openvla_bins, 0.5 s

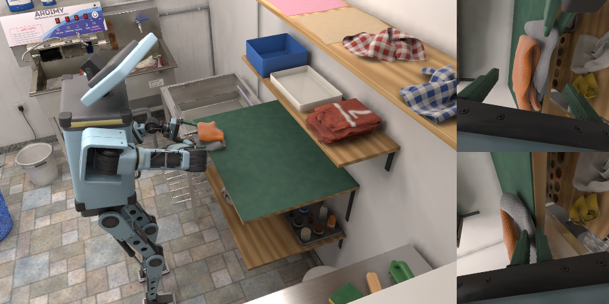R -128 -17 1910, 73 -14 67, -21 89 41, 11. L -189 -97 1952, 96 18 22, -28 75 60, 110. Base. Camera 2092, -5 -77 -64

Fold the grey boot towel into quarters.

127 122 123 132 130 125 18 128 128 128 128 128 128 255 128 128 128
